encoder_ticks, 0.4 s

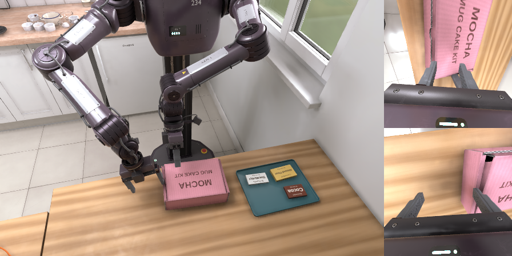R joints 67 51 -91 86 -56 -6 123, 517 -238 70, 13 21 -97, 3 98 21, 100. L joints 87 -10 -115 81 -64 -26 86, 472 -118 123, 44 -4 -90, 89 -7 44, 45. Torso joints 888. Base. Camera 989 -203 849, -66 18 -73, 24 97 2
2810,2631,1008,3022,1406,1975,3446,100,3033,1934,744,2964,1319,1752,3031,45,888,0,0,2048

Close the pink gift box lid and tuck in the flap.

2804,2617,1002,3010,1409,1960,3448,100,2997,1933,743,2922,1334,1799,2992,45,887,0,0,2048
